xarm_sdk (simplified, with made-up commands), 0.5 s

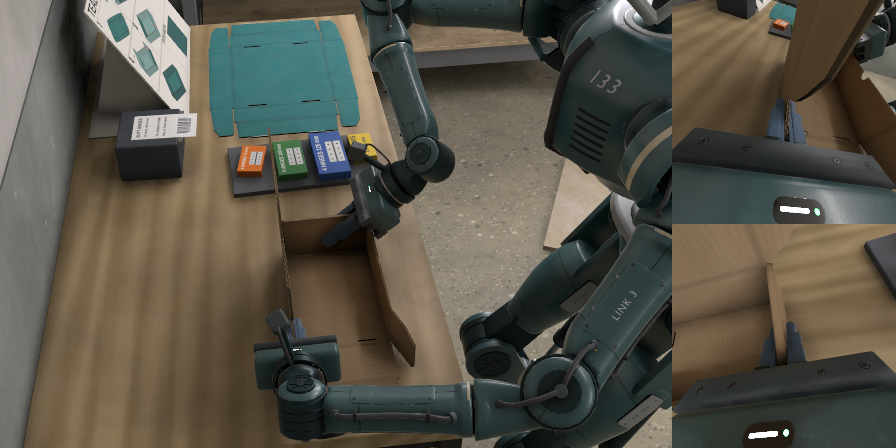R 478 -63 34, 77 0 -64, 1 -100 1, 9. L 553 141 41, -1 -95 -32, -100 0 2, 3. Base. Camera 586 1024 970, -8 -76 -64, -99 12 -2
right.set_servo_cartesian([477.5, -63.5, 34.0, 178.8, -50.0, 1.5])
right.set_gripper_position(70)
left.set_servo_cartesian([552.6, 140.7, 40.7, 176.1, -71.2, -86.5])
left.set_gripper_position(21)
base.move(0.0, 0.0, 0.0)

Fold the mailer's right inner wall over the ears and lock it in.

right.set_servo_cartesian([480.5, -66.5, 34.3, 177.7, -48.9, 1.4])
right.set_gripper_position(35)
left.set_servo_cartesian([552.6, 142.9, 38.6, 176.7, -70.9, -87.2])
left.set_gripper_position(0)
